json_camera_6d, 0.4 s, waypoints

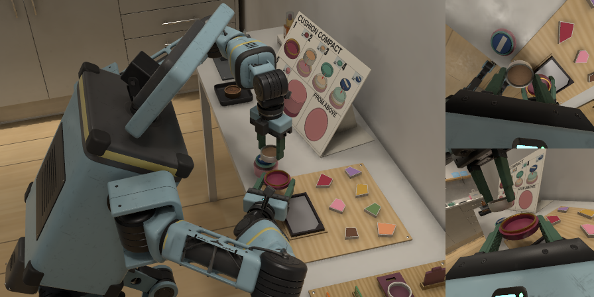R 147 87 1691, 36 -59 72, 93 20 -31, 70. L 131 3 1714, 5 78 62, 69 42 -59, 56. Base. Camera 1196, -5 -79 -61
{"right": {"position": [0.147, 0.087, 1.691], "rotation": [-0.040, -0.784, -0.620, 0.931, 0.195, -0.308], "gripper": 0.070}, "left": {"position": [0.131, 0.003, 1.714], "rotation": [0.723, -0.457, 0.518, 0.689, 0.419, -0.591], "gripper": 0.056}, "base": [0.000, 0.000, 0.000]}

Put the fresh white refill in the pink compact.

{"right": {"position": [0.148, 0.087, 1.691], "rotation": [-0.040, -0.784, -0.619, 0.931, 0.196, -0.308], "gripper": 0.061}, "left": {"position": [0.143, 0.049, 1.660], "rotation": [0.723, -0.457, 0.517, 0.688, 0.416, -0.595], "gripper": 0.046}, "base": [0.000, 0.000, 0.000]}
